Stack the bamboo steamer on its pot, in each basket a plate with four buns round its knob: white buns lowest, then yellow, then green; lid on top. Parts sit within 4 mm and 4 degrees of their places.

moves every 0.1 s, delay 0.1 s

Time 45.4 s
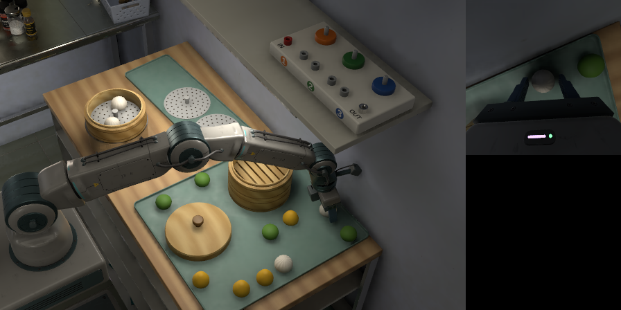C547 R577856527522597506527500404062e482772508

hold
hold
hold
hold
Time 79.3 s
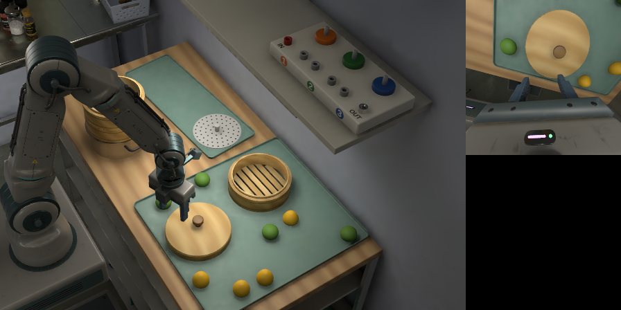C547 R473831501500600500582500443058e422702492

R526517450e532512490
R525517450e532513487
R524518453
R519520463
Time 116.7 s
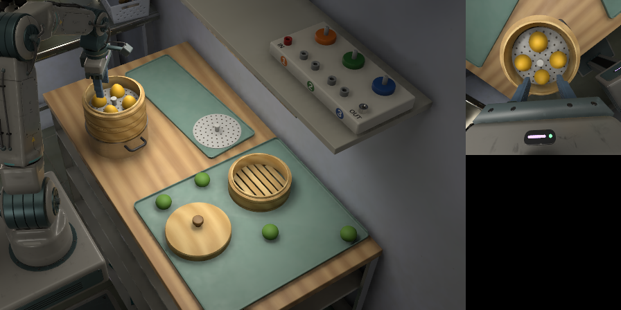C547 R419806594500600500494500400053e392706522

R551497480500486500500
R551503481500485500500
R551508481500484500500
R551511481500483500500
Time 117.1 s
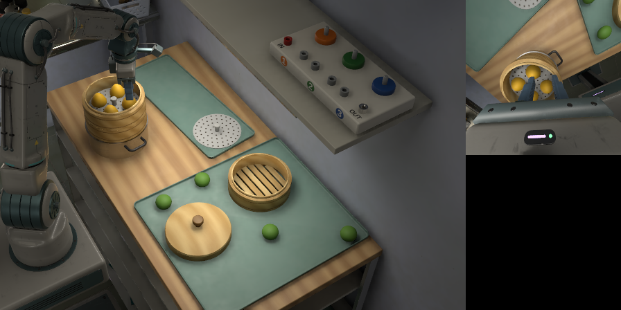C547 R440805587500600500514500401034e400705519

R551513481500483499500
R550514481500483499500
R550515481500484499500
R549517481500484500500
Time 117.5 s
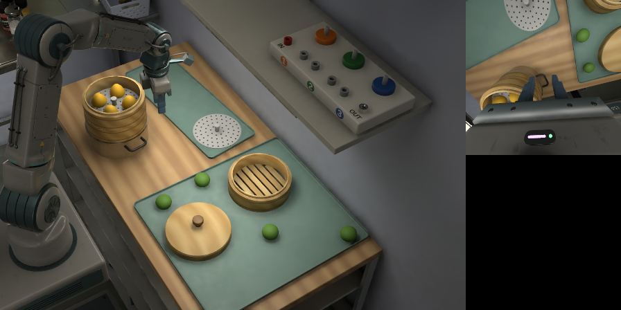C547 R461811579500600500537500407034e409707521

R549517481500483500500
R549518481501483499500
R549519481501483499500
R548520481500484500500
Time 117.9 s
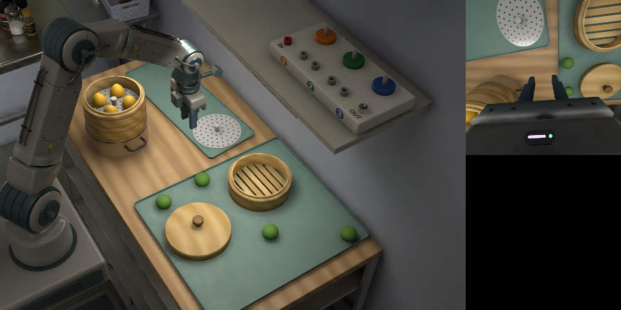C547 R481818571500600500558500419034e422712524

R547521482500484500500e533520506
R546524483500484499500
R544528483500484499500
R541531485500486499500
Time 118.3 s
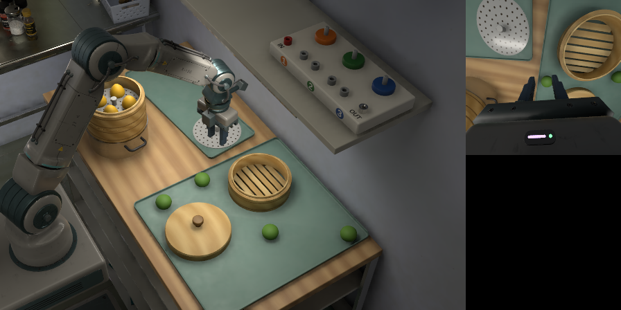C547 R501828564500600500576500435034e436720526

R530531489500491499500
R517527494
R506516498
R502506499
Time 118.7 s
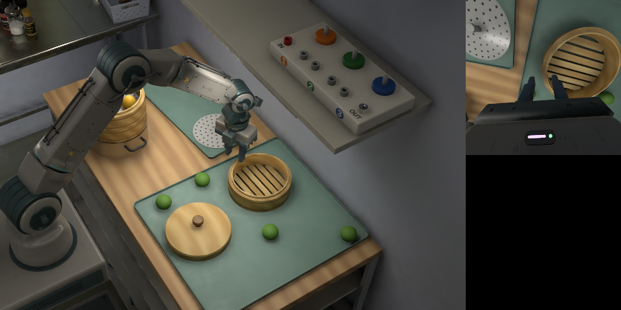C547 R512840560500600500583500444034e447729527

hold
hold
R500511500
R500522500
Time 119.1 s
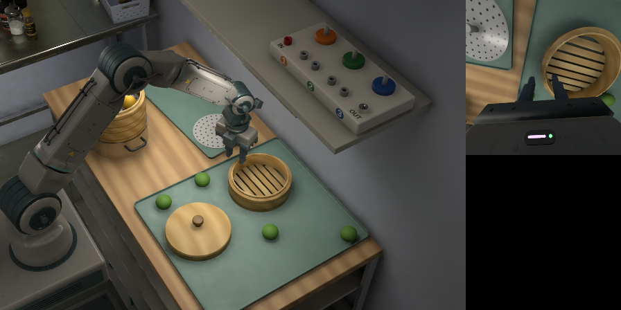C547 R512840560500600500582499443034e448730527

R500525500
R500520500500500500481
R500512500
hold
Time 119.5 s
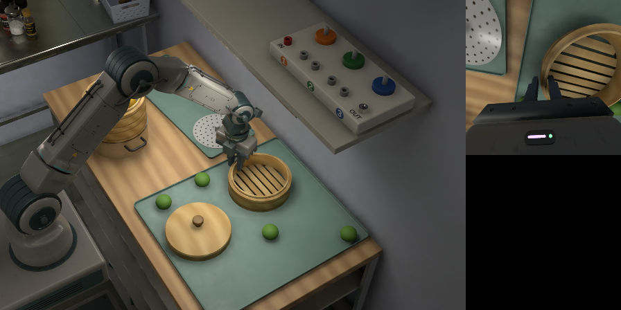C547 R512850560500600500582500443015e451734529

R500501500
R500500500501500500485
hold
hold
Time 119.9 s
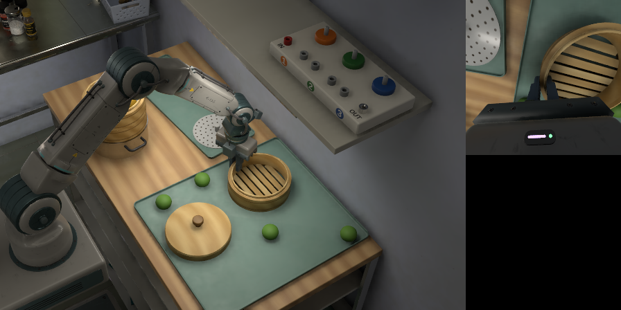C547 R512850560500600500582500443011e452735529

R500500500500500500500
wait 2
R500490500
R498479500
R492466502
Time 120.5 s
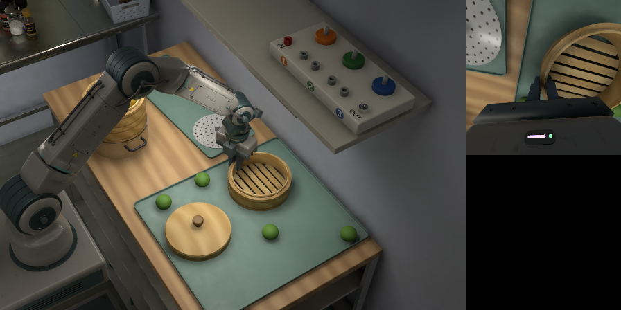C547 R512848560500600500582500443011e451735529

R484460506
R473460510
R463464513
R457468515
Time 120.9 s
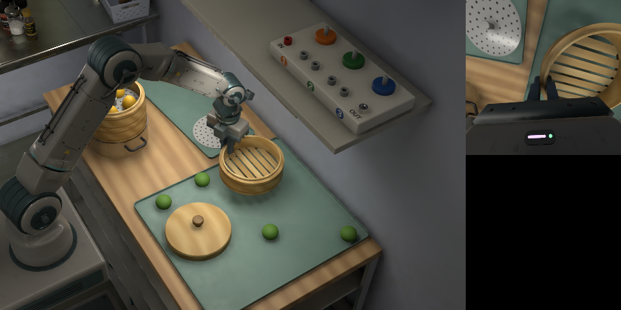C547 R504833563500600500582500443011e443725526

R456470516
R455473517
R454474517
R453475517
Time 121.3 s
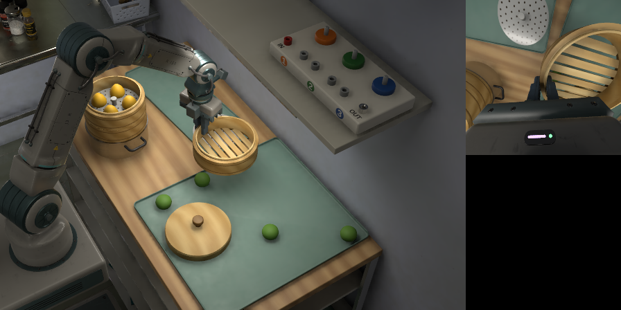C547 R485821570500600500582500443011e429715523

R454476517
R454477517
R453476517
R453476517
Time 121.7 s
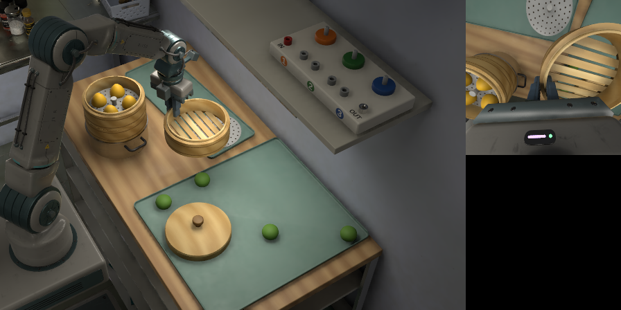C547 R468812576500600500582500443011e417708519

R453476517
R454478517
R455480517
R463489513
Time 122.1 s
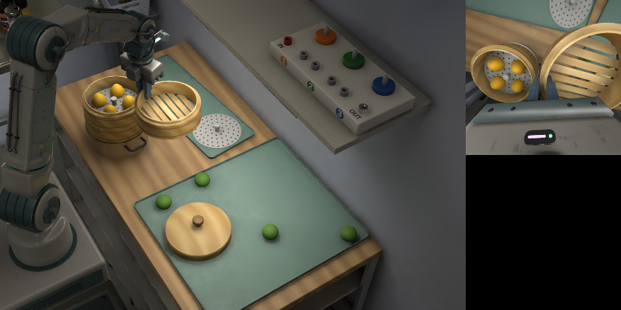C547 R446801583501600501582500443011e407704515

R474499509
R487503505
hold
hold
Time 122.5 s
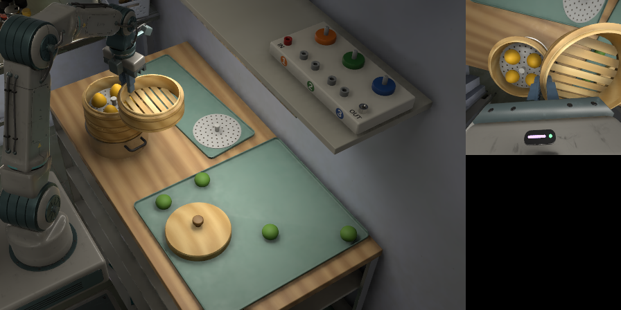C547 R436800587500600500582500443011e404703514

hold
R501499500499500500500
R498499501
R487500509
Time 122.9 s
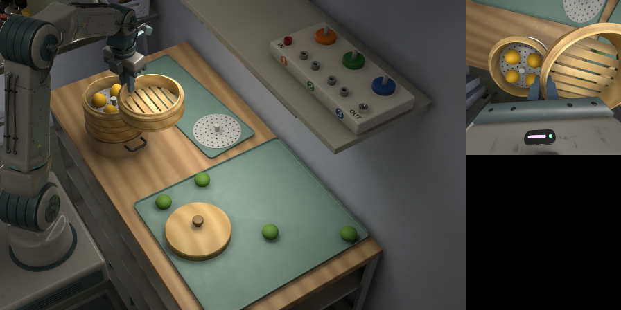C547 R436800587500600500582500443011e404703514

R473500519
R461500528e488505515
R455500533e486507519
R453501533e486509521
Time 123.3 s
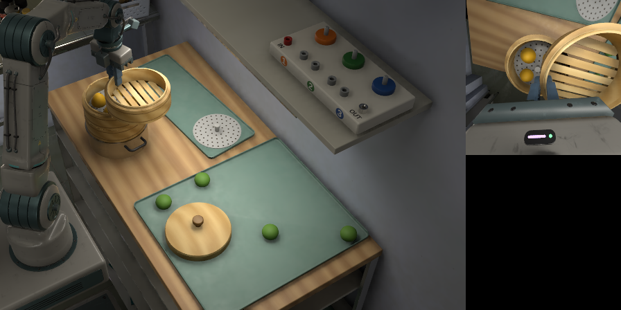C547 R424800595500600500582500443011e401705518

R455503532e487510521
R465508524
R478511516
R491512507
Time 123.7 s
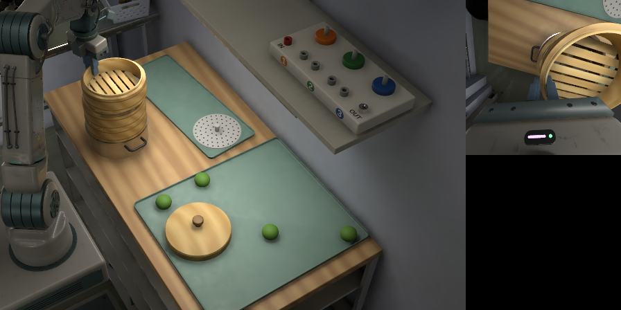C547 R407802607501600500582499443011e396709526

R497510502
R500509500
R501508499
R501505499
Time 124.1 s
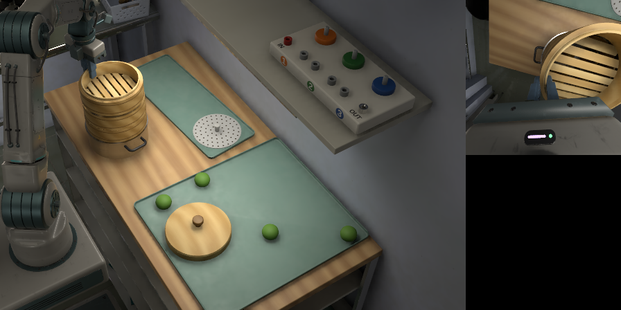C547 R406807608500600500582500443011e395710529

hold
hold
R500500500
R500500500500500500517
hold
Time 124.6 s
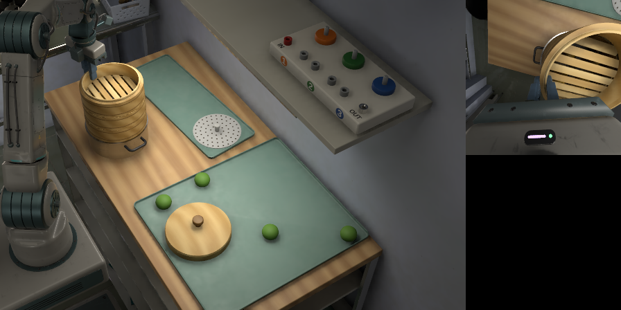C547 R406808608500600500582500443011e395710530

hold
hold
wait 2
R501484500
R504468499
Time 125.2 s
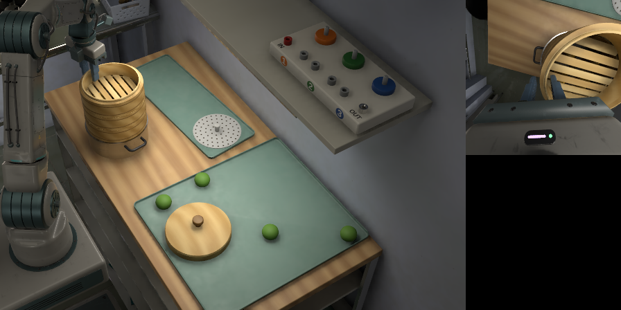C547 R406807608500600500582500443028e395710530

R516460498
R531464498500500500512
R545476498
R553489498
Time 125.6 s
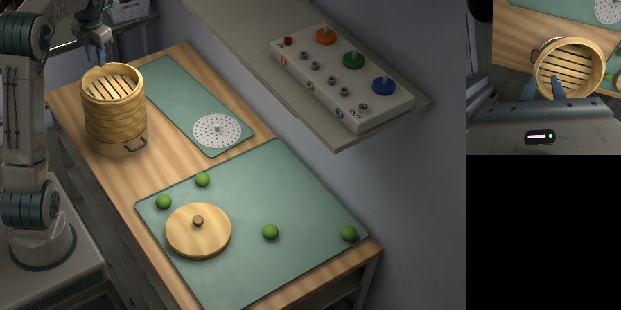C547 R415792608500600500582500443040e397708525

R556500497501500500500
R557506497503500498500
R556510497508500494500
R556513498512500491500
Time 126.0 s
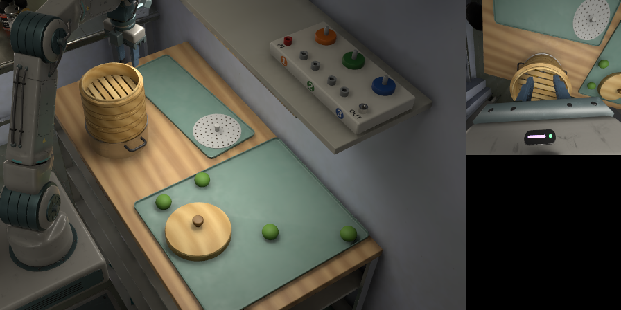C547 R438793607502600503582500443040e405709526

R555515498514500490500
R555517498513500490500
R553520498510500493500
R551523497506500496500
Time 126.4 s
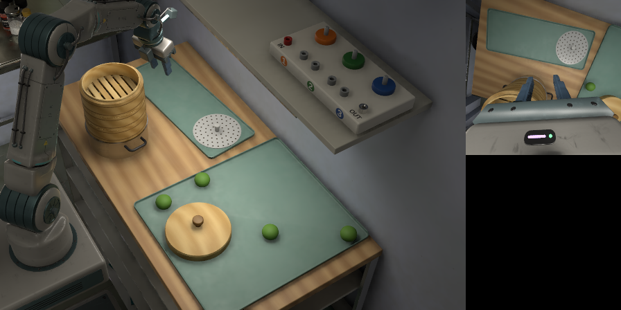C547 R461799606515597521583500444040e410709524

R550528497499500501500
R547531498493500505500
R543535498488500508500
R539539498486500509500
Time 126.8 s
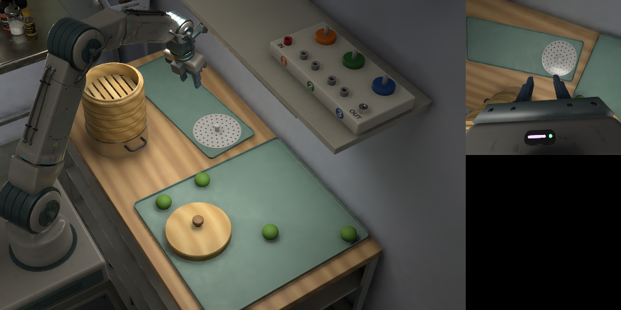C547 R481811606511598517583500444040e423716530

R533543498488500509500e535549532
R528547498491500507500
R522551498495500504500
R516552498498500501500
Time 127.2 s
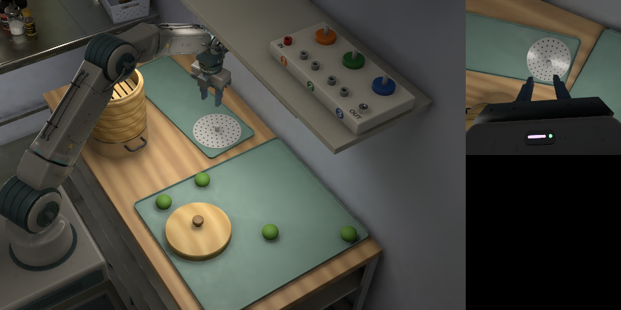C547 R494830605500600501583500444040e437736543

R509546499
R504535500
R501519500
R500507500
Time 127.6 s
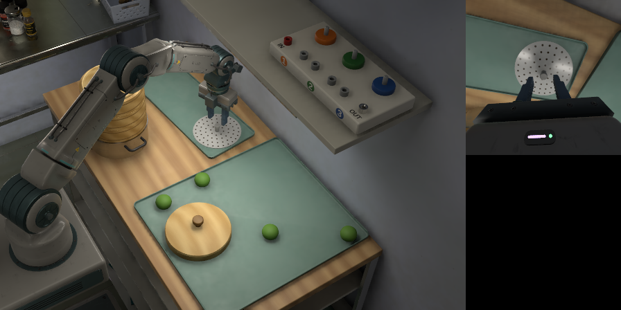C547 R498846605500600500583500444040e444748548

hold
hold
R499513500
R499525499500500500481
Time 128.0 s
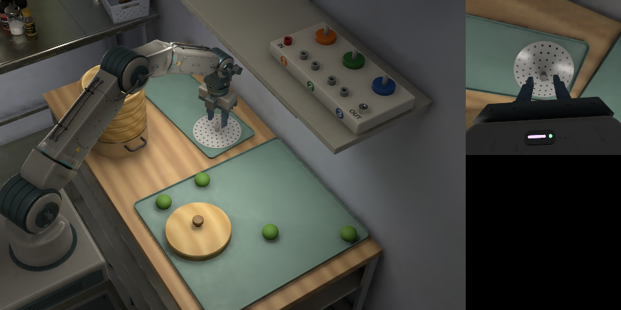C547 R498848605500600500583500444040e444749548

R499522499
R500509499
hold
hold
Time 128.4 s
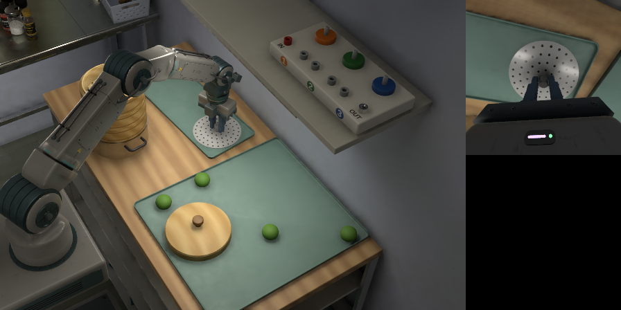C547 R498855604500600500583500444021e445752549

hold
R500499500500500500479
hold
R500500500
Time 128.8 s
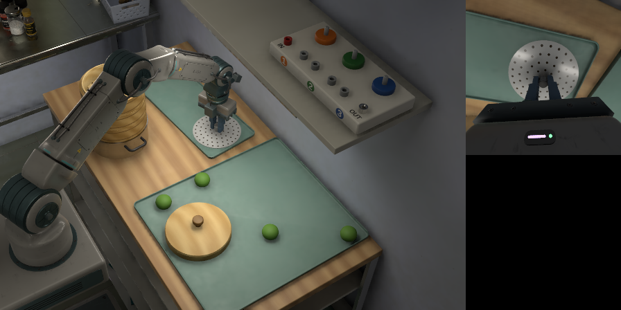C547 R498855604500600500583500444016e445752549

hold
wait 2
R500490499
R498477498
R493463492
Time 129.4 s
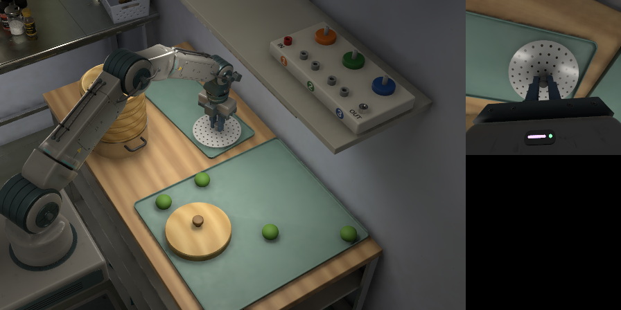C547 R498853604500600500583500444016e445752549

R488455485
R483452478
R480454474
R477457471
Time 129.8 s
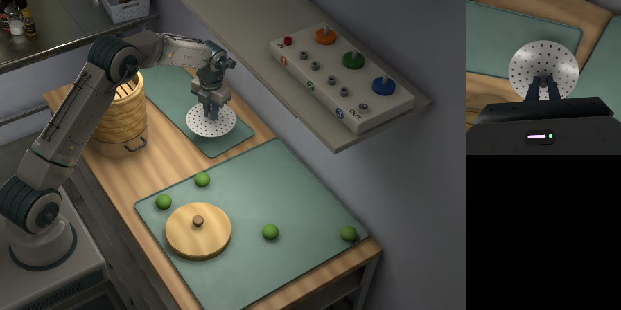C547 R492835597500600501583500444016e439737542

R476458469
R474460468
R473461469
R471461471
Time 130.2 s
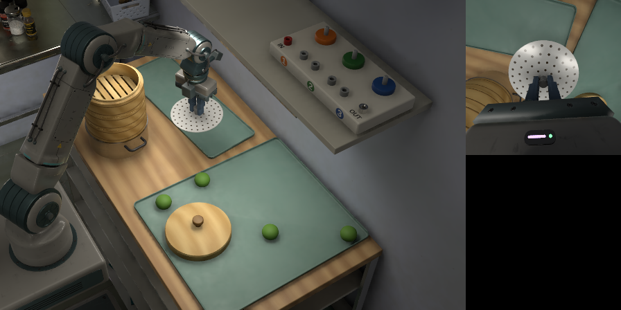C547 R482818584500600501582500443016e429719530

R468461473
R465462477
R462463482
R457466490
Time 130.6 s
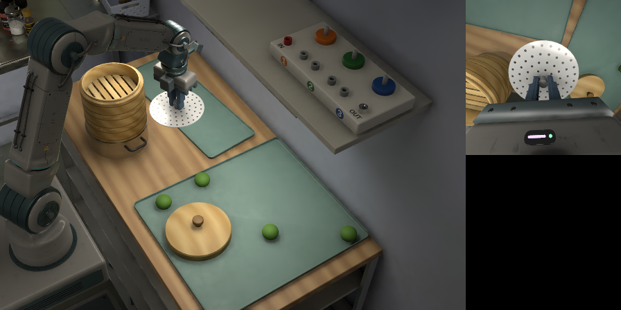C547 R469802574500600501582500443016e417707516

R453471499
R451479511
R452487522
R455495532
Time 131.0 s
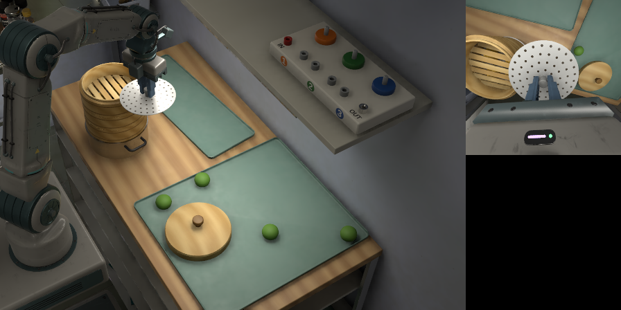C547 R449791575500600500582500443016e407701505

R457500536
R458503538
R460504536500500500500
R468510529
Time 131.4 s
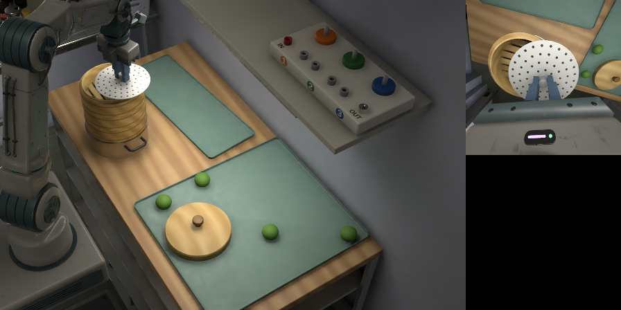C547 R431791589500600500582500443016e403702510

R479514519
R490510509e496504510
hold
R499500500
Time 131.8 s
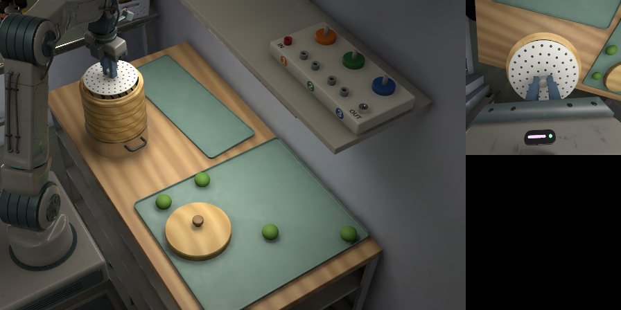C547 R423795596500600500582500443016e402704517

hold
R501503500
R500517499
R500531499
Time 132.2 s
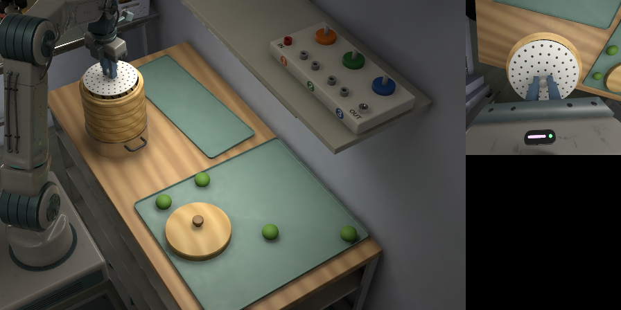C547 R423796596500600500582500443016e401704517

R500534500
R500526500
R500514499
R500505499
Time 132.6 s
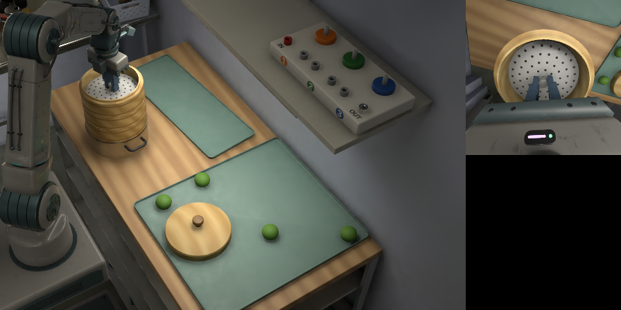C547 R423809596500600500582500443016e403707522

hold
hold
R500501500500500500518
hold
hold
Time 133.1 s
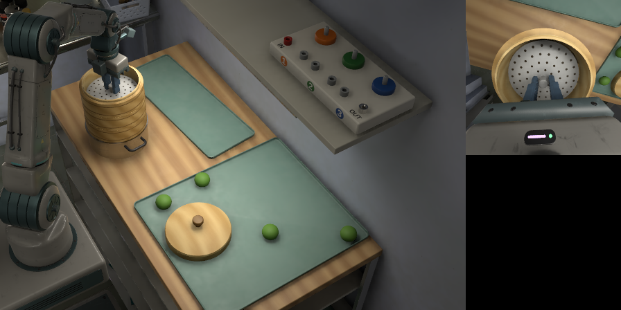C547 R423809596500600500582500443034e403707522

hold
R500499500
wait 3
R501485498
R503470494
R509463483
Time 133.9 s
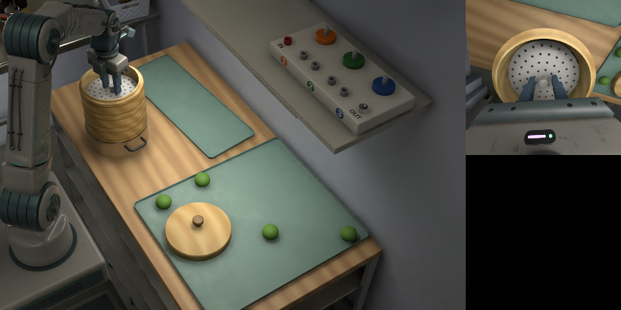C547 R423807596500600500582500443034e403706521

R516468471500498500526
R523480461500496500500
R526491455500495500500
R527502453500494500500
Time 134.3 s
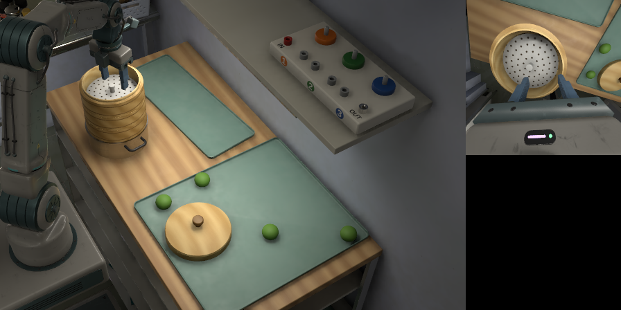C547 R429795586500600500584500446060e402701509

R527508454500494500500
R526513454499494500500
R526515455499494500500
R526518456500493499500
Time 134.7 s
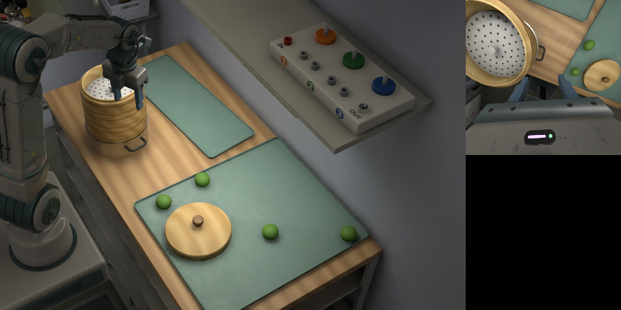C547 R441797566500600500588501453060e402698498

R525522457500493499500
R524526458500494500500
R522530461499494500500
R521536465499494500500
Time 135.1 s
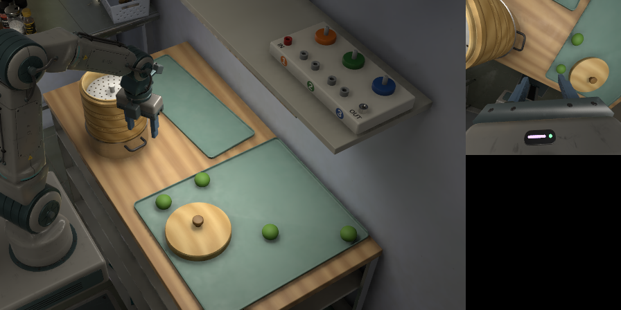C547 R451806548500600501592501462060e403698493

R518540469500494499500
R516544473500494499500
R513547478500494499500
R509550484499495500500
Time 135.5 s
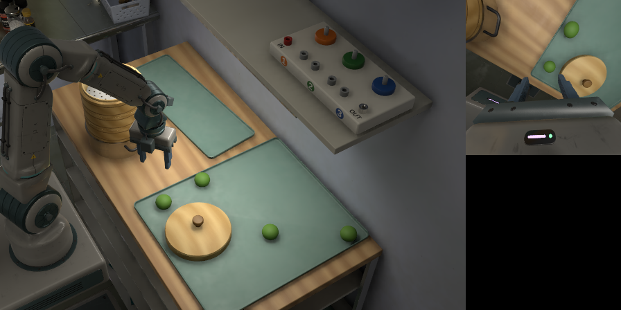C547 R459823535500600500595500470060e411700498

R506551489
R504544494500499500500e531519526
R502534497e524516520
R500518500e513509510
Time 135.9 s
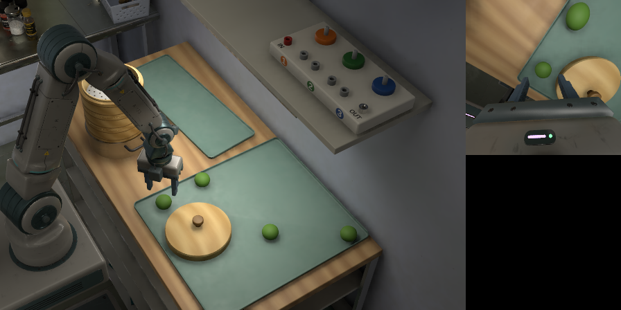C547 R462843530499600500597501475060e425707510

R500506500
hold
hold
R499509502
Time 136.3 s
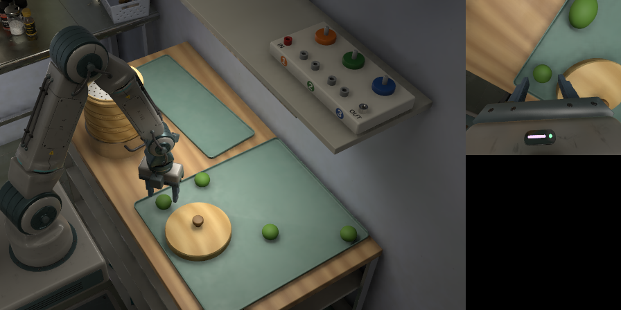C547 R462848530500600500597500475060e428709512

R499518504
R500522504
R500518502
R500511500
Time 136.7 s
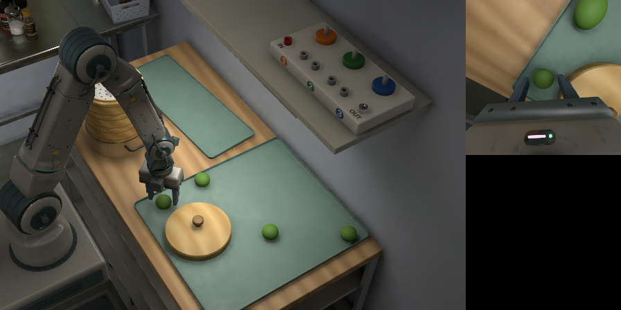C547 R462854531500600500597500475060e433713516

hold
hold
R499500499500500500478
hold
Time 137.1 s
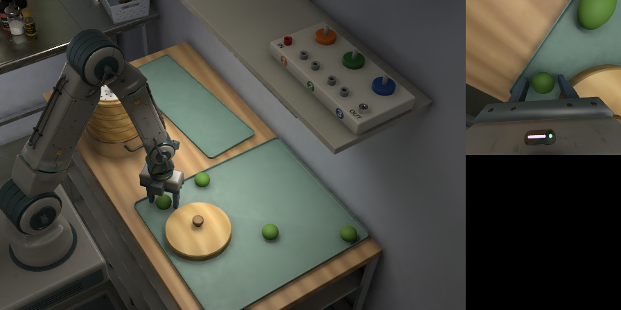C547 R462856531500600500597500475060e435715517

R500500500
hold
hold
hold
